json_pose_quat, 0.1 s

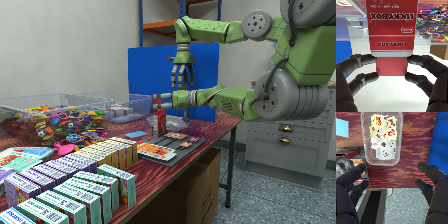R 541 -220 201, 0 0 -100, 1 -100 0, 93, tips 18 -55 147, 18 55 147, -18 55 147, -18 -55 147. L 566 -49 147, 99 1 -13, -1 100 2, 48, tips 18 32 132, 18 -32 131, -18 -31 131, -18 32 132. Base. Camera 98 622 269, 52 -83 -20, -85 -53 1
{"right": {"position": [0.541, -0.220, 0.201], "rotation": [0.002, 1.000, 0.003, -0.001], "gripper": 0.093, "thumb": [0.018, -0.055, 0.147], "index": [0.018, 0.055, 0.147], "middle": [-0.018, 0.055, 0.147], "ring": [-0.018, -0.055, 0.147]}, "left": {"position": [0.566, -0.049, 0.147], "rotation": [0.658, 0.004, 0.753, 0.013], "gripper": 0.048, "thumb": [0.018, 0.032, 0.132], "index": [0.018, -0.032, 0.131], "middle": [-0.018, -0.031, 0.131], "ring": [-0.018, 0.032, 0.132]}, "base": [0.000, 0.000, 0.000]}

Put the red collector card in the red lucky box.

{"right": {"gripper": 0.094}, "left": {"position": [0.565, -0.050, 0.137], "gripper": 0.033, "thumb": [0.018, 0.029, 0.132], "index": [0.018, -0.025, 0.128], "middle": [-0.018, -0.026, 0.130], "ring": [-0.018, 0.025, 0.128]}}
